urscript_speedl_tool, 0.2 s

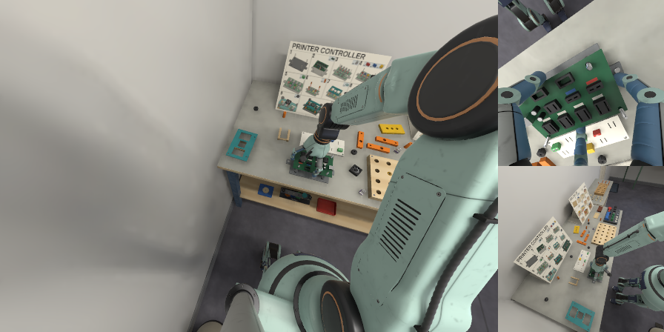R 250 622 340, -2 100 -5, -25 5 97, 111, tips 0 -66 147, 53 31 147, -55 32 147. Base. Camera 669, 0 89 45, 100 0 0

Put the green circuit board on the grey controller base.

speedl(in_tool([-0.002, 0.004, 0.082, 0.00, 0.00, 0.00]), a=5)
rq_move(82)
set_thumb([0.000, 0.000, 0.000])
set_index([0.000, 0.000, 0.000])
set_middle([0.000, 0.000, 0.000])
set_base([0.000, 0.000, 0.00])
